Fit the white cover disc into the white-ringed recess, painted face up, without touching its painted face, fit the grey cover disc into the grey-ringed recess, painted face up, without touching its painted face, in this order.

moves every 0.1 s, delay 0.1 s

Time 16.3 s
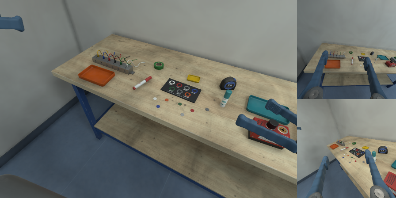C546 R573584319449518584586512549124e605633206 L409540361556529577581499441124e365595273

hold
Le497497495
Le493493487
Le490488480
Le488485476
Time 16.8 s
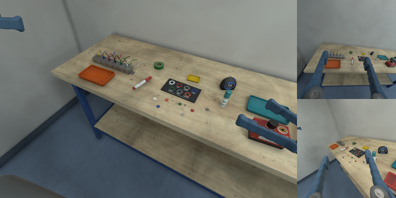C546 R573584319449518584586512549124e605633206 L409540361556529577581499441124e365594272

Le488483475
Le489482475
Le489481475
Le490481475
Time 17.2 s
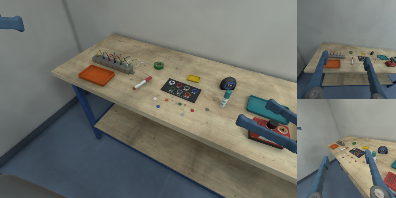C546 R573584319449518584586512549124e605633206 L408540361556529577581499441124e361589265

Le491480476
Le492479476
Le492478477
Le493477477
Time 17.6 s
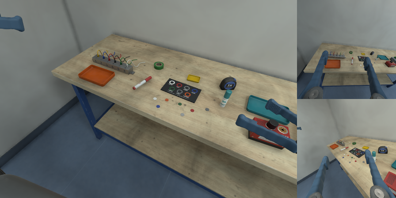C546 R573584319449518584586512549124e605633206 L408540361556529577581499441124e358583257

R499501500500500500460 L501501500e494478478
R494505504501500500460 L507506502502500498500e496485478
R487511508502500500460 L516514504504501497500e500497481
R475520515504499501500 L529525508507502494500e504512484
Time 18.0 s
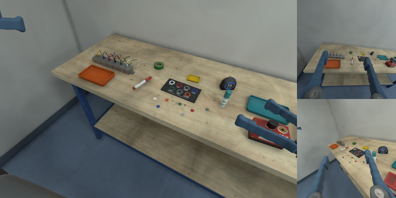C546 R572585320449518584586511549119e605633206 L409540361557528577581499441124e356576250

R465528521505499501460 L541535511510502492500
R457534526506499501460 L549543513512503490500
R453537529507499501460 L554546513513503488500
R451539529507499501460 L556547512513503488500
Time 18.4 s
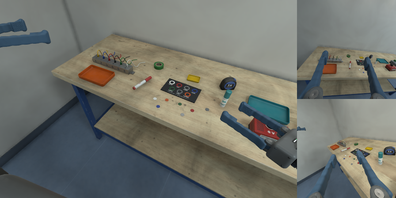C546 R562593326448513585586510551058e595638206 L421551365560516578580498439124e357581246

R450539530507499501460 L557547512513503488500
R450540530507499501469e450513504 L557548512513503488500
R450540530507499501500 L556548513513504488500
R450540530507499501500 L556549514512503490500
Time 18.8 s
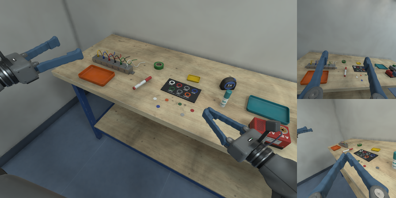C546 R547605335447505585585507552000e581643207 L438565369563497577577497437124e361591247

R451539529507499501500 L554549514509502492500
R460532524506499501500 L544540512505500496500e504507529
R471524517 L534530508500500499500e477453538
R481516511503500501500 L525520505498500502500e464424543
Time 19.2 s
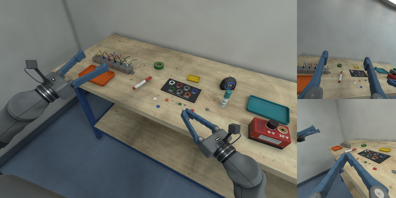C546 R532617344446498584584504554000e569645210 L454579373564484575576496435124e368605254

R485512509 L519518504495500504500e470425543
R487511508502500500500 L517516504495499504500e483442538
R487511508502499500500 L515516504495498504500e491454535
R487511508502499500500 L514515504495498504500
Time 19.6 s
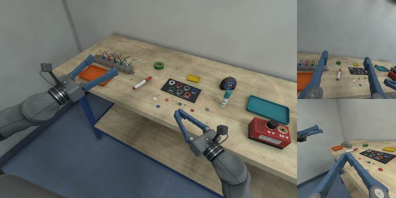C546 R527621347446496584584503554000e565645211 L460584374564489576576496435124e359584266

R488511508 L514515504495498504500
R488510507502500500500 L515515505494498504500
R488510507 L516515505494498504500e504467536
R488510507502500500500 L516515505494498504500e506474533
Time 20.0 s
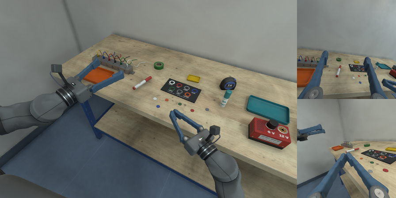C546 R523624349446494584584502554000e564646213 L465589376563496578578496437124e358573276

R488510507 L513516505495498505500e506489524
R488510507502500501500 L513516505495498505500
R488510507 L513516505495498505500
R488510508 L517517504494498505500
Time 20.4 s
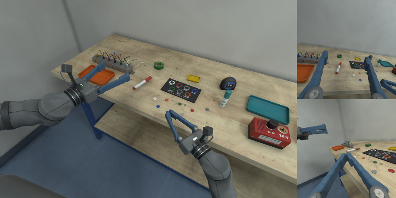C546 R520627351446492584584501555000e562646214 L469594377561503579579496439124e360568285

R489509508502499500500 L523522506492498506500
R489509507 L530528507490497507500
R490508506 L536534509488497509500
R493506504 L543542510485496511500
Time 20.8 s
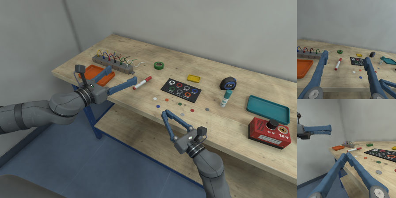C546 R516630354445490583584500555000e561646217 L476601380558513581581496442124e363578289

L549548511483496513500
L554552512481496514500
L556554512480496515500
L555552511481496515500
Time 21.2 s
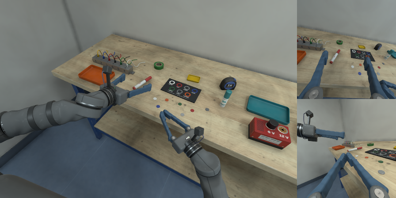C546 R515631355445490583583500555000e560646218 L490615384551533580585497447124e376593300

R500500500 L551549510482496514500
L541539507486496511500
L530528505489497508500
L517517503
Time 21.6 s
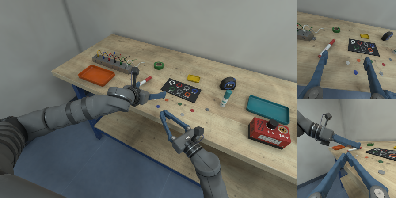C546 R515631355445490583583500555000e560646218 L505629387542553574587499451124e397605313

hold
hold
hold
hold
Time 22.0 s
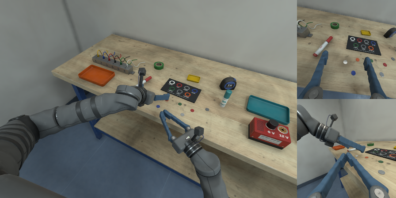C546 R515631355445490583583500555000e560646218 L508632387539557572588500452124e404607316

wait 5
R501508501e495500500 L502504503500500500460
R502516503e494500501 L504508506500500500460
R502523504e494500501 L506511509500500500460
R502524505e495500502 L506512510
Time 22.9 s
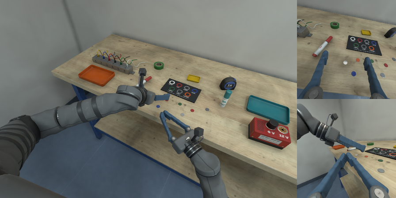C546 R515634355445490583583500555000e559646218 L509634389539557572588500452119e404607316

R502520503501501500500e496500502 L506513510500500500460
R501515502e496500501 L506513510500500500460
R501511501e497500500 L506513510500500500460
R500509501e497500500 L506512509500501500460
